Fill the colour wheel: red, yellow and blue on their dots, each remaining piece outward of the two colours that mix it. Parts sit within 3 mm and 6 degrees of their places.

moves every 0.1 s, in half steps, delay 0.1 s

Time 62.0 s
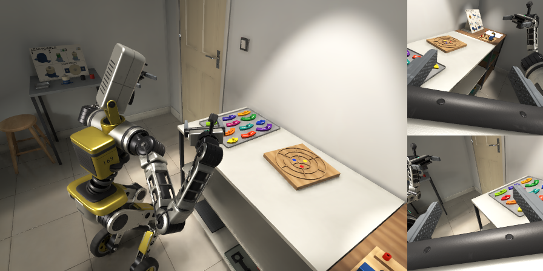C534 R503607440489507599599497511110e478667376 L432608543584507446446505416110e349666575

hold
R500496500 L500496500
R500484500e500484500 L500484500e500484500
R500468500e500466500 L500468500e500468500
R500454500e502454500 L500454500e502454502
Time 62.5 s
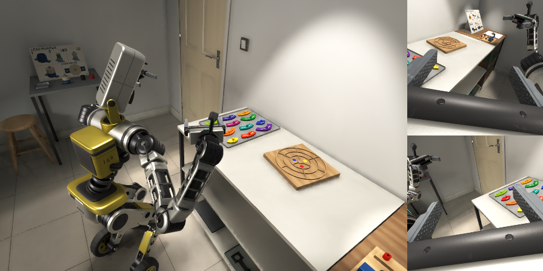C534 R504604440489507599599497511110e478665376 L432606543584507446446505416110e349665576

R500448500e506452499 L500448500e504450503
R500450500e504452501 L500452500e504452503
R500458500e500458500 L500458500e500458500
R500460500e498460500 L500460500e498460500
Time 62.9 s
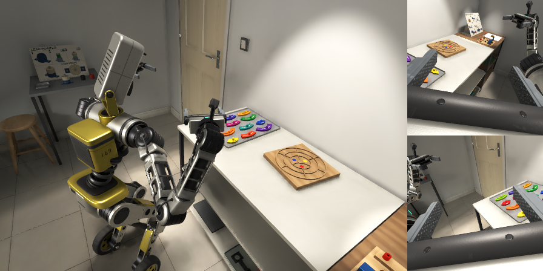C534 R504594440489507599599497511110e479655376 L432595543584507446446505416110e350655576

R500462500e498462500 L500462500e498460500
R500462500e498462500 L500462500e500462500
R500464500e498464500 L500464500e500464498
R500472500e494468501 L500472500e495470495
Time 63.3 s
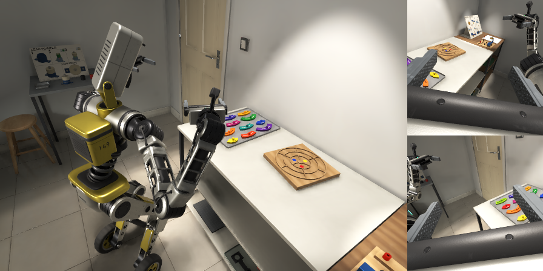C534 R504585440489507599599497511110e478647375 L432587543584507446446505416110e349646576

R500486500 L500486500
hold
hold
hold
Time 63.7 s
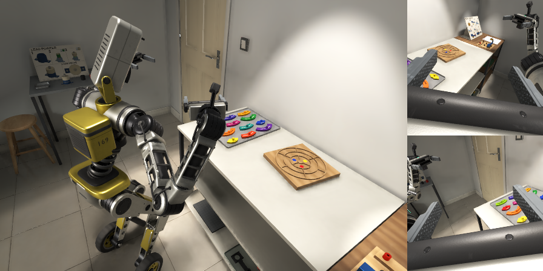C534 R504583440489507599599497511110e478643376 L432584543584507447446505416110e349642575

hold
hold
B500500495
B500500486
L500500500 B500500475
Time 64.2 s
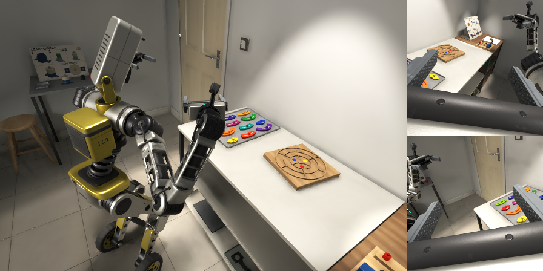C534 R503582439490507599599497510110e477643375 L433584543584507446445505416110e349642576

R500500498 B500500464
B500500454
R498500498 L502500498 B500500445
B500500437
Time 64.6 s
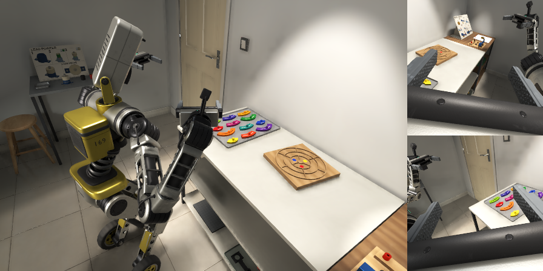C534 R500583427502507600600497499110e468643368 L442584538577507436436505423110e361642580

B500500431
B500500426
B500500422
B500500420
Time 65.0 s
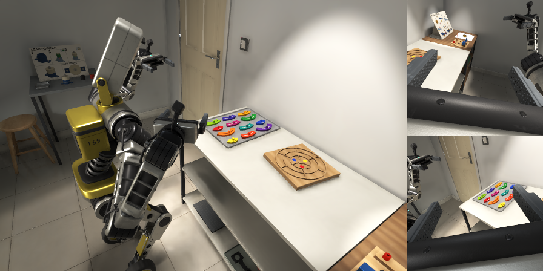C534 R490583407523507597597497478110e447643356 L457584527562507421421505439110e386642586

B500500420
B500500422
B500500425
R500500500 B500500429
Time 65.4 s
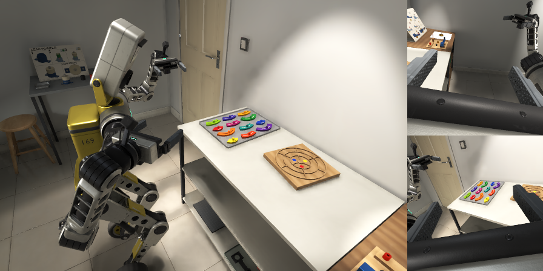C534 R474583387545507589589497455110e420643348 L471584512541507409409505459110e415642585

B500500435
B500500442
B500500450
B500500459
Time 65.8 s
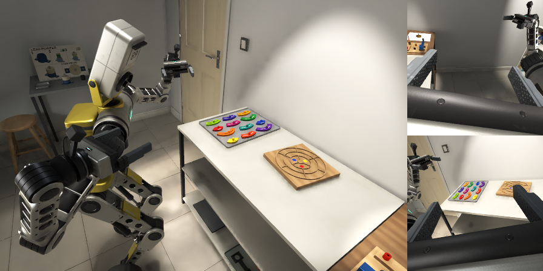C534 R458583374561507579579497439110e397643346 L478584498523507403403505477110e439642580

L500500502 B500500470
R502500500 B500500481
B500500491
R502500502 L500500502 B503500493
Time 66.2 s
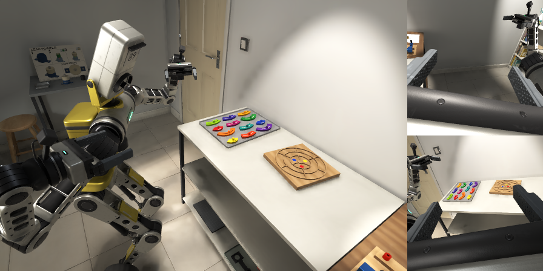C534 R450583370567507574574497433110e386643347 L481584491515507401401505485110e450642576

B508500487
R502500500 B514500475
B520499463
R500500498 L502500498 B526499452
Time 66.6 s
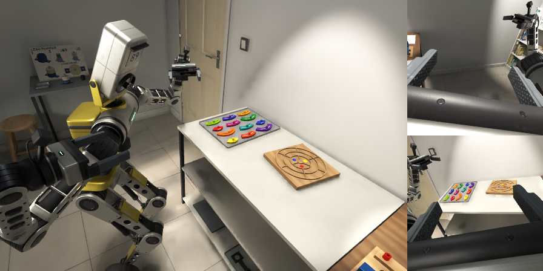C534 R450582368571507570570497429110e384643348 L486584488510507401401505490110e457642574

L503500496 B530498444
R500500500 B534498436
B538498430
B540498425
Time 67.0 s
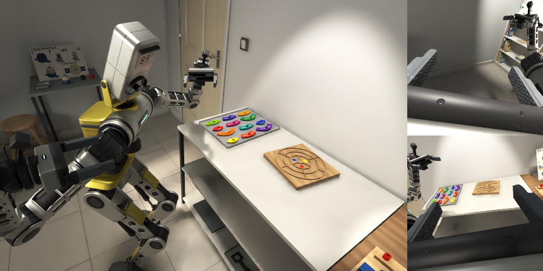C534 R445582360582507557557497418110e378643352 L503584472493507401400505508110e487642563

B542497422
B543496421
B543496421
B541497423
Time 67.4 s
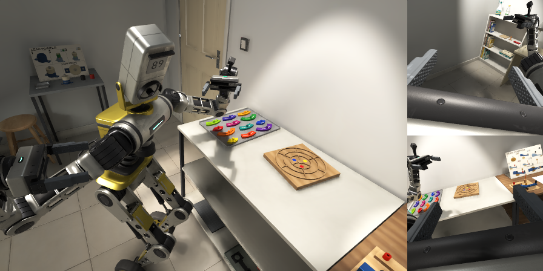C534 R439582352593507536536497407110e371643359 L520584447470507405405505531110e526642539

R498500500 B539498426
B537498431
B534498437
B529498446
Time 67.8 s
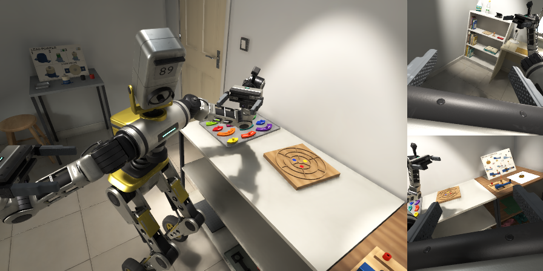C534 R430583346599507515515497401110e365643368 L530584421450507414414505550110e557642509

B524499455
B518499465
R502500500 L500500502 B513500476
B507500487
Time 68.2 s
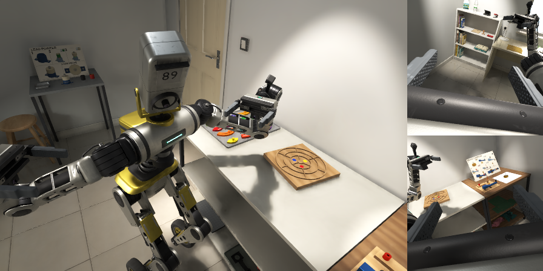C534 R425583343600507502503497400110e363643374 L534584405439507421421505561110e572642487

R502500500
L500500502
L500500502
hold
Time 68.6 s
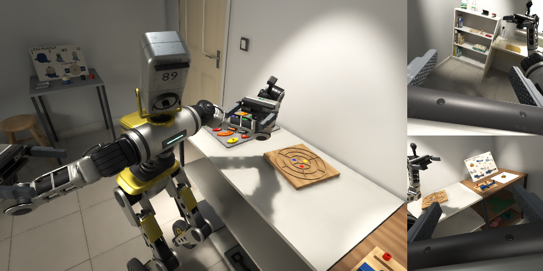C534 R424583343600507501501497400110e363643375 L534584404438507421422505562110e574642483

hold
hold
L511506520500498500460
L523514543502496498460
L536524571505492497460
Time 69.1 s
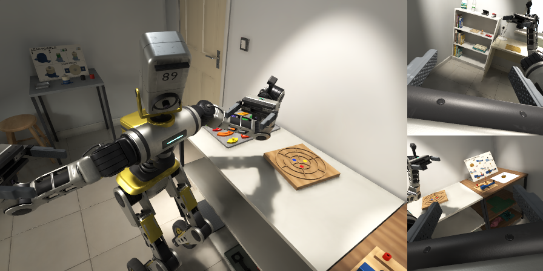C534 R424583343600507501501497400110e363643375 L535585405439507421421505561099e574643485

L548530589505490497470
L552536600507490497500e459538576
L553538603507490497500e458542556
L555538605507490497500e458540542
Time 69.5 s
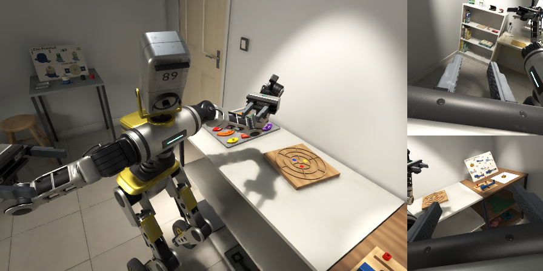C534 R424583343600507501502497400110e363643375 L544591423445511417417504556040e568649501

L555536605507488497500e462536530
L555538605507488495500
L553540604509488495500
L553540604509486497500e467510537
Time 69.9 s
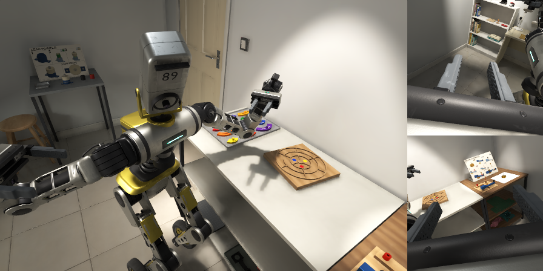C534 R424583343600507501502497400110e363643375 L556599446453516413413504548040e559657508

L553542606509486497500e455500563
L550542608509484497500e446488578
L549542606509482497500e444482576
L547544605509480497500e443478569
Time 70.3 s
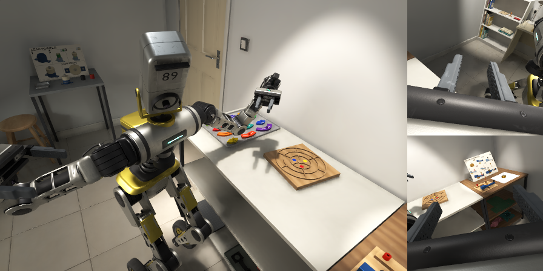C534 R424583343600507501501497400110e363643375 L567608468463521410408503538040e550658520

L545548607511478498500e442474563
L539548604511476498500e441470559
L533548601511474498500e433466558
L527554602512470500500e428468553
